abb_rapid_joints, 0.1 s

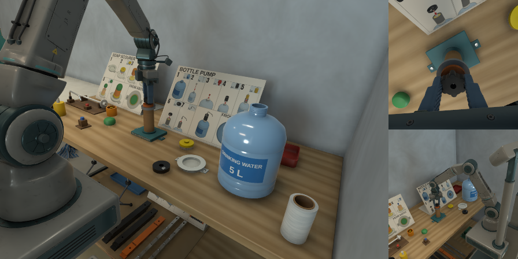R joints -12 26 6 100 -4 54 -136, 543 148 160, 0 0 -100, -41 -91 0, 33. Torso joints 425. Base. Camera -71 -474 429, 76 49 -42, 56 -83 5
MoveAbsJ [-12.1,26.2,6.5,100.3,-3.6,53.6,-135.8], vmax, fine, tool0;
g_MoveTo 33.0;
Set_torso [425.5];
Set_base [0.0,0.0,0.0];

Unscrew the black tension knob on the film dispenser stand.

MoveAbsJ [-12.3,26.3,6.4,100.5,-3.6,53.5,-135.2], vmax, fine, tool0;
g_MoveTo 47.0;
Set_base [-0.1,0.0,0.0];
